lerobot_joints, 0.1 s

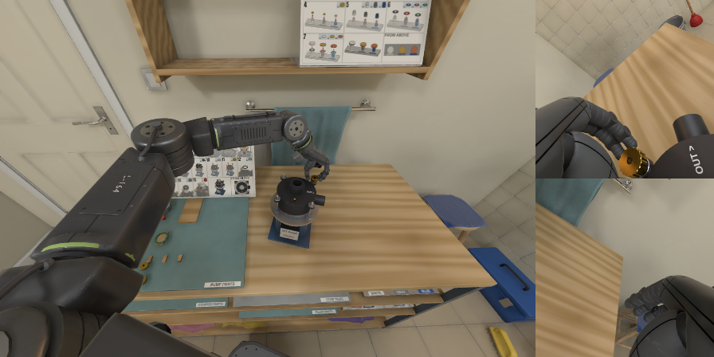R joints 27 107 -5 120 98 -69 29, 419 -384 383, 0 0 -100, 100 0 0, 81, tips 13 -10 103, 18 89 104, 3 90 105, -11 90 102, -24 88 86. L joints 95 25 -96 77 106 -53 -18, 593 15 229, -1 3 -100, -41 91 3, 25, tips 12 -20 105, 20 -58 105, 5 -58 105, -9 -35 52, -18 -33 47. Torso joints 718. Base. Head 18 42. Camera 133 25 615, 71 23 -67, 31 -95 0
{"right_j1.pos": 27.0, "right_j2.pos": 106.9, "right_j3.pos": -4.6, "right_j4.pos": 119.8, "right_j5.pos": 97.7, "right_j6.pos": -68.9, "right_j7.pos": 29.1, "right_grip.pos": 100, "right_thumb_x.pos": 12.5, "right_thumb_y.pos": -10.4, "right_thumb_z.pos": 103.3, "right_index_x.pos": 17.8, "right_index_y.pos": 89.0, "right_index_z.pos": 104.3, "right_middle_x.pos": 3.3, "right_middle_y.pos": 89.6, "right_middle_z.pos": 105.3, "right_ring_x.pos": -10.5, "right_ring_y.pos": 89.9, "right_ring_z.pos": 102.2, "right_little_x.pos": -23.7, "right_little_y.pos": 87.8, "right_little_z.pos": 85.8, "left_j1.pos": 95.4, "left_j2.pos": 25.1, "left_j3.pos": -96.5, "left_j4.pos": 77.0, "left_j5.pos": 106.0, "left_j6.pos": -52.8, "left_j7.pos": -18.5, "left_grip.pos": 31, "left_thumb_x.pos": 12.1, "left_thumb_y.pos": -20.4, "left_thumb_z.pos": 104.8, "left_index_x.pos": 20.3, "left_index_y.pos": -58.4, "left_index_z.pos": 105.4, "left_middle_x.pos": 4.8, "left_middle_y.pos": -57.9, "left_middle_z.pos": 105.5, "left_ring_x.pos": -8.8, "left_ring_y.pos": -34.8, "left_ring_z.pos": 51.6, "left_little_x.pos": -18.2, "left_little_y.pos": -32.8, "left_little_z.pos": 47.2, "t1.pos": 718.2, "forward.pos": 0.0, "left.pos": 0.0, "turn_left.pos": 0.0, "pan.pos": 17.9, "tilt.pos": 41.9}

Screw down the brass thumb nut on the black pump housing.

{"right_j1.pos": 26.5, "right_j2.pos": 107.0, "right_j3.pos": -4.0, "right_j4.pos": 119.5, "right_j5.pos": 97.9, "right_j6.pos": -69.1, "right_j7.pos": 29.0, "right_grip.pos": 100, "right_thumb_x.pos": 12.5, "right_thumb_y.pos": -10.3, "right_thumb_z.pos": 103.3, "right_index_x.pos": 17.8, "right_index_y.pos": 89.0, "right_index_z.pos": 104.3, "right_middle_x.pos": 3.3, "right_middle_y.pos": 89.6, "right_middle_z.pos": 105.3, "right_ring_x.pos": -10.6, "right_ring_y.pos": 89.9, "right_ring_z.pos": 102.2, "right_little_x.pos": -23.7, "right_little_y.pos": 87.8, "right_little_z.pos": 85.8, "left_j1.pos": 106.2, "left_j2.pos": 24.0, "left_j3.pos": -110.5, "left_j4.pos": 90.9, "left_j5.pos": 77.9, "left_j6.pos": -48.1, "left_j7.pos": 47.4, "left_grip.pos": 32, "left_thumb_x.pos": 12.3, "left_thumb_y.pos": -21.1, "left_thumb_z.pos": 104.9, "left_index_x.pos": 20.0, "left_index_y.pos": -57.9, "left_index_z.pos": 105.4, "left_middle_x.pos": 4.8, "left_middle_y.pos": -57.8, "left_middle_z.pos": 105.5, "left_ring_x.pos": -8.8, "left_ring_y.pos": -34.3, "left_ring_z.pos": 53.4, "left_little_x.pos": -17.3, "left_little_y.pos": -32.1, "left_little_z.pos": 48.2, "t1.pos": 716.6, "forward.pos": 0.0, "left.pos": 0.0, "turn_left.pos": 0.0, "pan.pos": 17.9, "tilt.pos": 41.9}
